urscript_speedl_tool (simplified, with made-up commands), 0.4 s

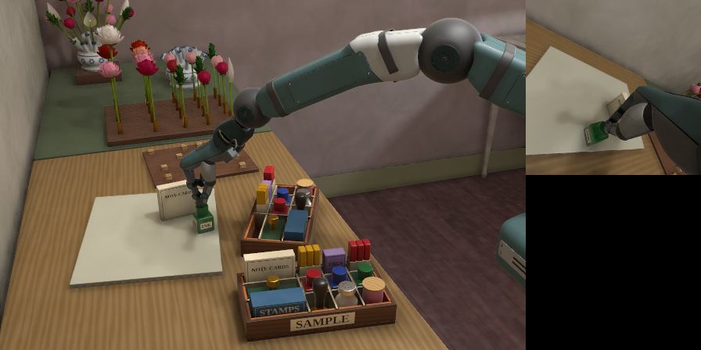R -139 557 1039, -2 100 0, -91 -2 41, 0, tips 14 43 124, 17 52 126, 6 44 67. Base. Camera 637, -1 44 90, 100 2 0

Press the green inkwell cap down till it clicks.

speedl(in_tool([0.001, 0.005, -0.052, 0.00, 0.00, 0.00]), a=5)
rq_move(255)
set_thumb([-0.001, -0.014, 0.004])
set_index([-0.002, 0.014, 0.005])
set_middle([0.000, 0.003, -0.002])
set_base([0.000, 0.000, 0.000])
